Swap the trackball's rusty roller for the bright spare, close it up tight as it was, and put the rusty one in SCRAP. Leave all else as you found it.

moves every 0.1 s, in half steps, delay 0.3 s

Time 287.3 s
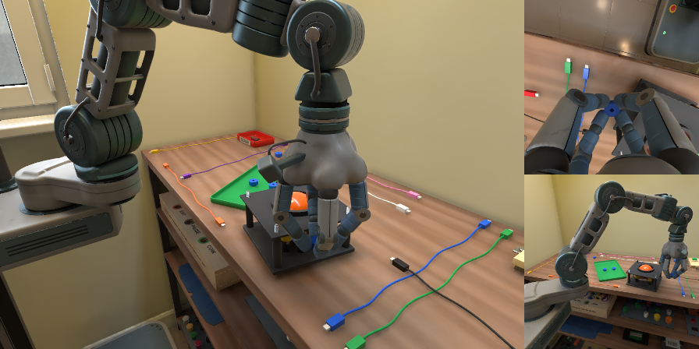C522 R515564347500600499494501600018t500483658i518500658m500520658r481500657e452483379

R544492563502432500500
R536500552500442500500
R525508536500460500500
R514512520502478498500
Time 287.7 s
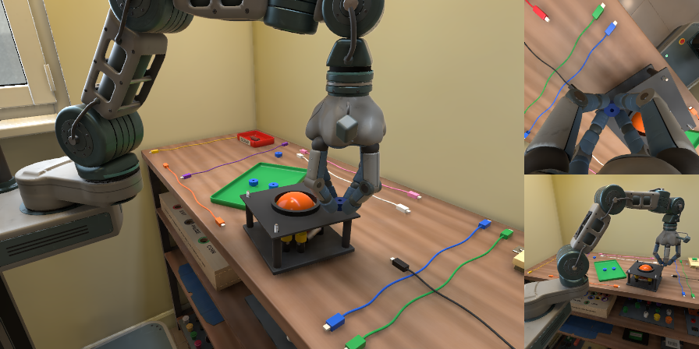C522 R526557361500600500443500582018t500483657i518500658m500520658r481500657e457485384

R505508507502490498500
hold
hold
hold
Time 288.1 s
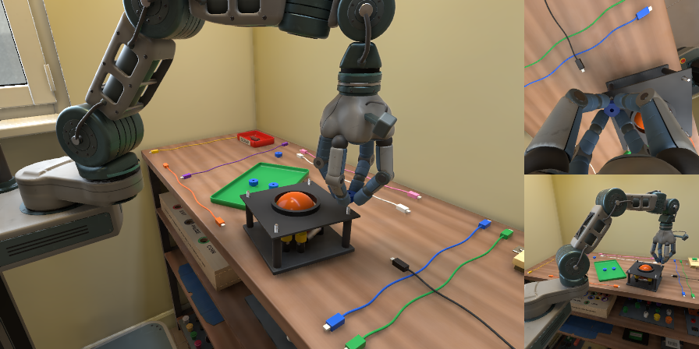C522 R531559368500600500424500565018t500483657i518500658m500520658r481500657e461487387

R502504498
R502510498
R502516498
R500518500
R500516500
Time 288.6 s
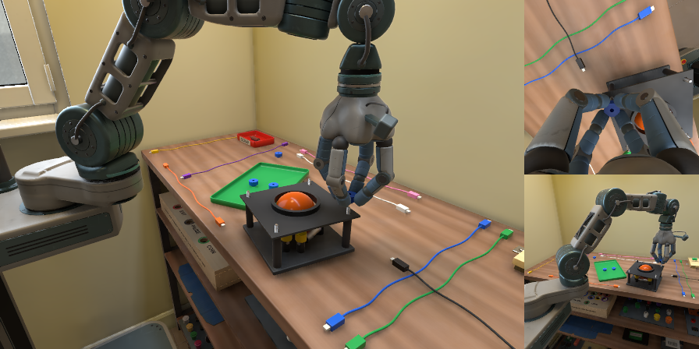C522 R531559368500600500424500564018t500483657i518500658m500520658r481500657e461487387

R500512500
R500508500
hold
hold
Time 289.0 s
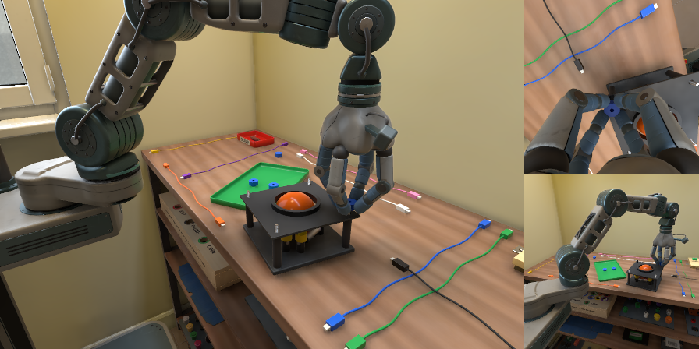C522 R531563368500600500424500565018t500483657i518500658m500520658r481500657e462488386

R500504502500546500500t500511495i482500491m500481490r516500492
R500504502500592500500t500512494i482500490r517500491
R500504502500614500500
R502504502500616502500
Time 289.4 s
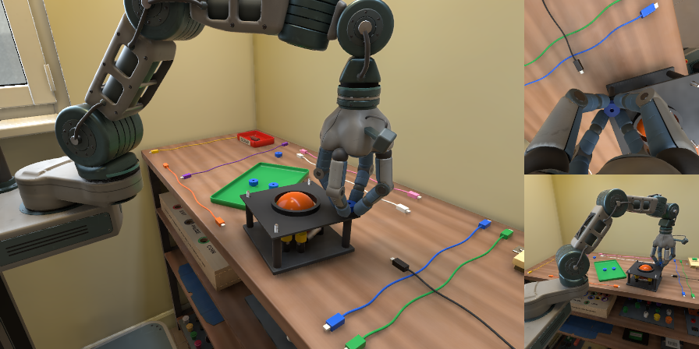C522 R531563368500600500424500565018t500483657i518500658m500520658r481500657e462488386

R502502502500616502500
R502502502500614500500
R502504502500614500500
R502504502500616500500
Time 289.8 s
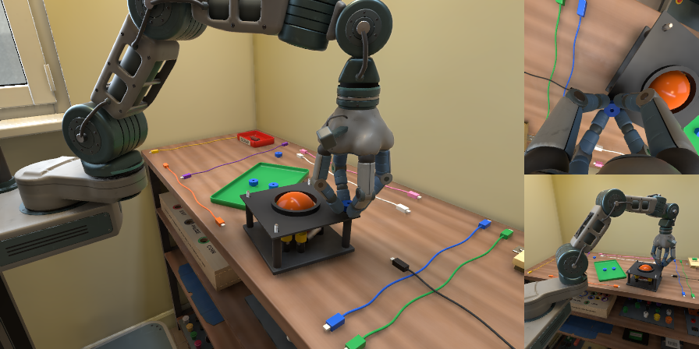C522 R530563368500600500497500600017t500483657i518500657m500519658r481500657e462487388

R502502502500616500500
R502502502500616500500
R502504502500614500500
R502502502500614500500
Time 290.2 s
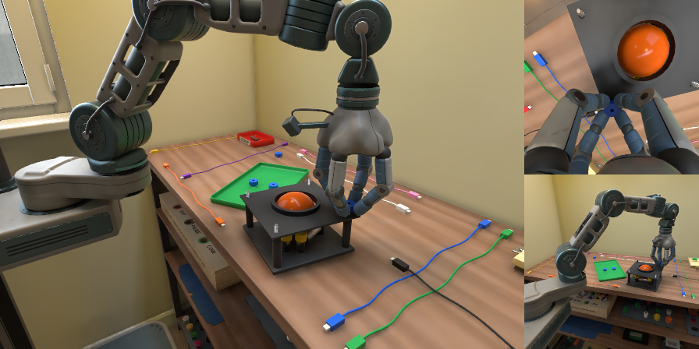C522 R530564368500600500572500570017t500483657i518500657m500519658r481500657e463488391

R502502500500616500500
R502504500500616500500
R502504500500616500500
R502502500500616500500
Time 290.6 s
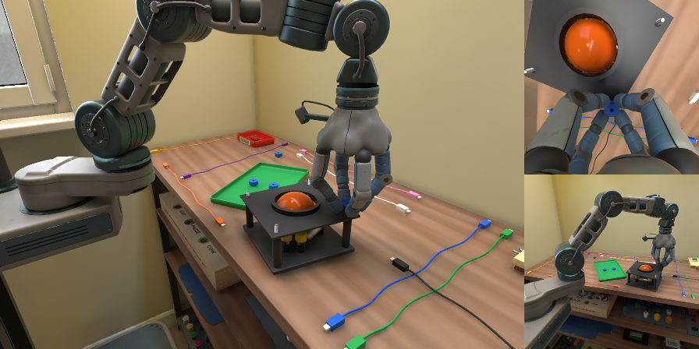C522 R530564368500600500600500494017t500483657i518500657m500519658r481500657e463488393

R502502500500616500500
R502504500500616500500
R502504500500616500500
R502502498500614500500
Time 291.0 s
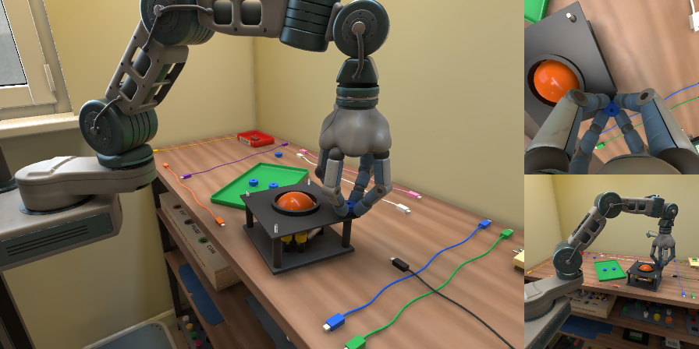C522 R530564368500600500570500429017t500483657i518500657m500519658r481500657e464489395

R500502498500614500500
R500502498500616500500
R500502500500616500500
R500504500500616500500
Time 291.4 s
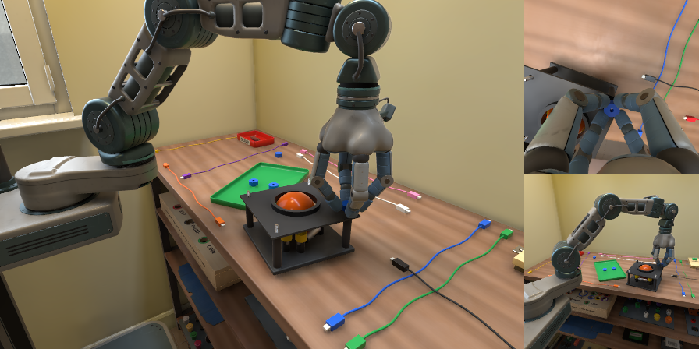C522 R531564368500600500485500401017t500483657i518500657m500519658r481500657e465491397

R498504500500616500500
R498502500500608500500
R498502500500570500500
hold
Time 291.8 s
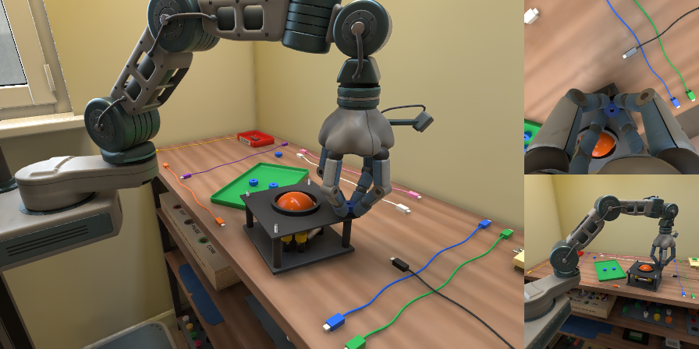C522 R531564368500600500417500445017t500483657i518500657m500519658r481500657e465492398

hold
hold
Rt500506497i491500495m500490495r508500496
R498502500500492502500t500499500i499500500m500499500r499500500
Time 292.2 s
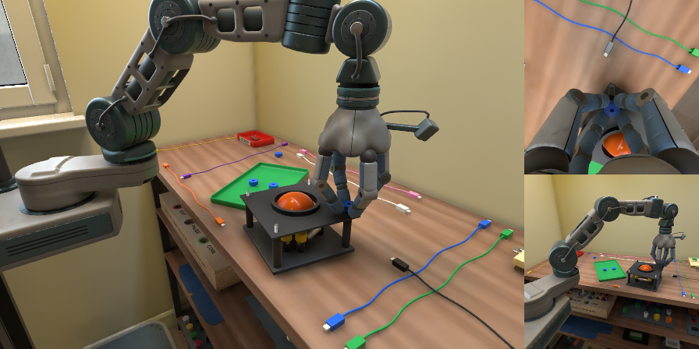C522 R531564368501600499402500482017t500483657i518500657m500519658r481500657e465493399

R498502500500456502500t500498500i502500500m500502500r498500500
R500502500502416500500t500496500i504500500m500504500r496500500
R500502500502394500500t500493500i506500500m500507500r494500500
R500500500500390500500t500493499i506500499m500506499r494500500
R500500502500390500500t500496500i504500500m500502500r497500501
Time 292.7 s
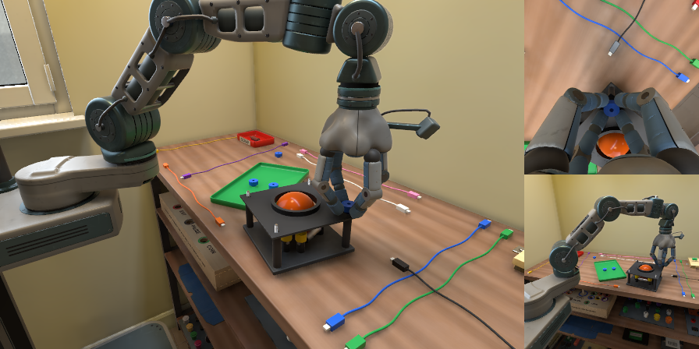C522 R531564368500600500407500462022t500480658i520500658m500521658r479500657e466493399

R500500500500390500500t500499500i501500500r500500501
R500500500500390500500t500501500m500499500r501500500e500498500
R500498500500390500500
R498498502500390500500
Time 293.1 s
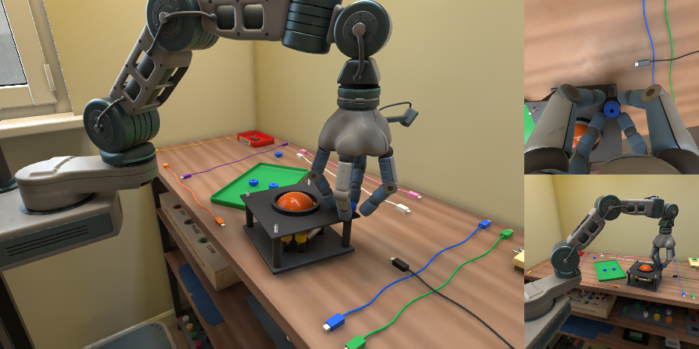C522 R531564368500600500463500407034t500473657i526500657m500526657r473500657e465491397

R498500498500390500500
R500498498500390500500
R500500502500390500500
R500500500500390500500
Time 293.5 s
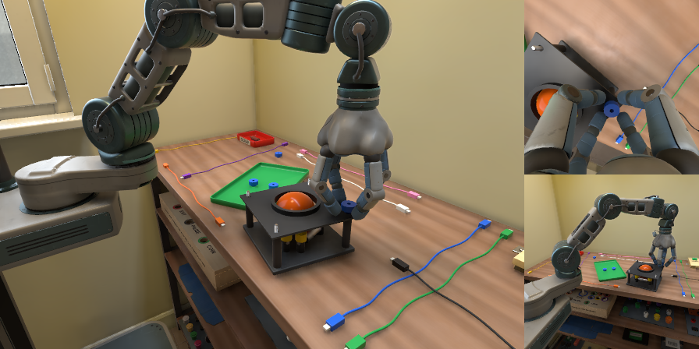C522 R531564368500600500541500409033t500474657i526500657m500526657r475500657e465490397

R500500500500390500500
R500498500500390500500
R500498500500390500500
R500500500500390500500
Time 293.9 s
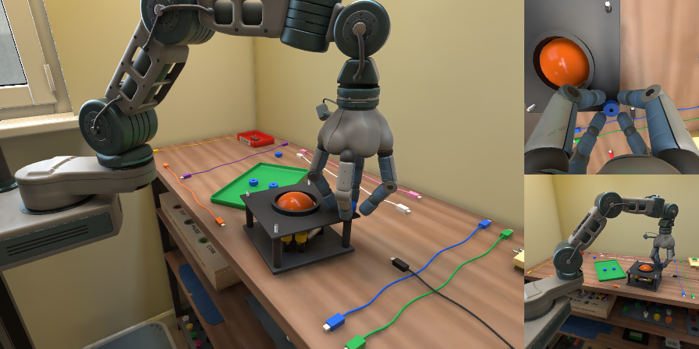C522 R531564368500600500594500467032t500474657i526500657m500526657r475500657e464489395

R500500500500390500500
R500500500500390500500
R500498500500390500500
R500498500500390500500
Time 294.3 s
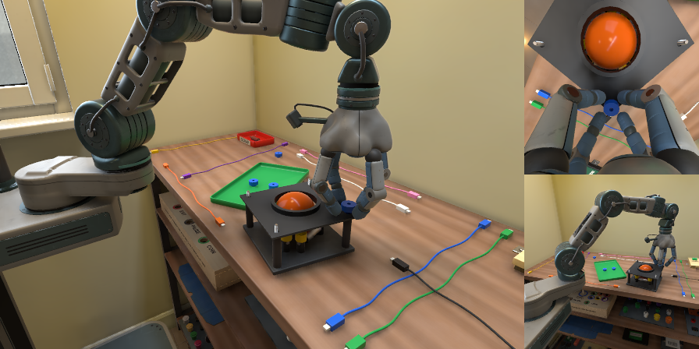C522 R531564368500600500589500545032t500474657i526500657m500526657r475500657e464488393

R500500500500390500500
R500500500500390500500
R500500500500392500500
R500498500500392500500
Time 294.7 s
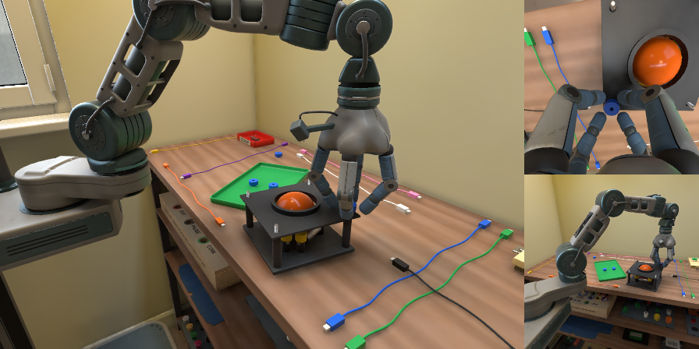C522 R531563368500600500529500596032t500474657i526500657m500526657r475500657e463488391

R500498500500398500500
R500500500500434500500
hold
R500500500500496498500
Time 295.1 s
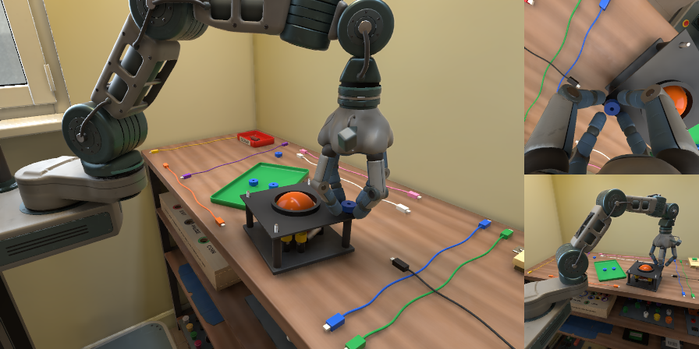C522 R531563368500600500453500588032t500474657i526500657m500526657r475500657e463487388

hold
hold
Rt500505500i495500500m500495500r504500500
hold
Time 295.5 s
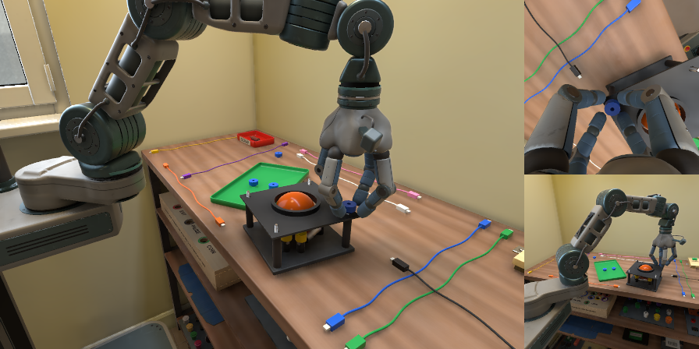C522 R531563368500600500436500577032t500474657i526500657m500526657r475500657e462487388

R498500500500502500500t500505500i495500500m500495500r504500500
R498500500500510500500t500505500i495500500m500495500r505500500
R500500500500548500500t500502500i499500500m500498500
R500500500500588502500i498500499m500498499r501500499
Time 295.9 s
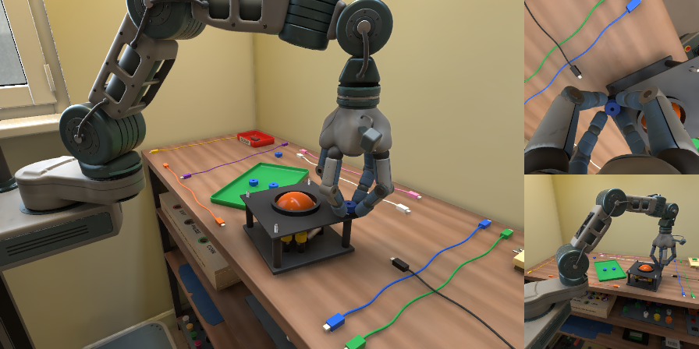C522 R531563368500600500436500577024t500479657i522500658m500522658r478500657e462487388

R500500500500608502500t500505497i491500495m500491495r507500496
R500502500500614500500t500510495i484500492m500484492r514500493
R500500502500614500500t500512494i481500490m500481490r518500491
R500498502500614500500
